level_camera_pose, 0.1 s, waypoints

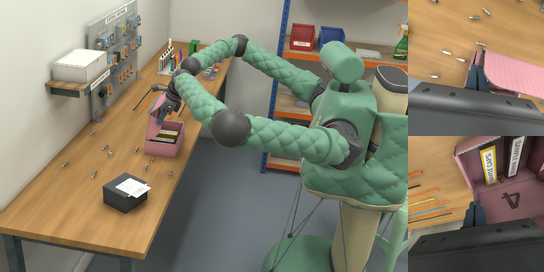R -106 827 1870, -42 90 9, -22 -1 -97, 2. L -133 825 1684, -42 91 4, 8 -1 100, 2. Base. Camera 990, 3 46 89, 100 -6 0
R474707717458590509478499403002 L467706671458591504508499600002 B500500500

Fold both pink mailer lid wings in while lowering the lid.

R481713716431571514476496403000 L474713670430571507506495600000
